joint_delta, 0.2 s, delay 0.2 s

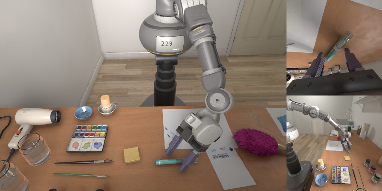R joints -5 94 11 35 114 -49 -76, 750 -27 21, 35 -54 -77, 83 55 0, 57. Torso joints 188. Camera 1072 -106 543, -78 -4 -63, -2 100 -4

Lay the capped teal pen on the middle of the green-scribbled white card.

R500502500498500500499460
